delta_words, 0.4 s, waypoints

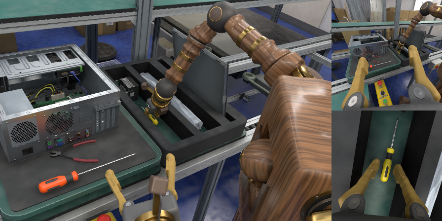R 46 758 991, -16 90 40, 84 -9 54, 36. L 12 434 395, -22 7 97, 94 -26 23, 100. Camera 788, 8 59 80, 99 -13 0

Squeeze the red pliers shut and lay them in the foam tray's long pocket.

R right 11 up 80 near 48 ccw 6 tipleft 1 L right 1 tipaway 0
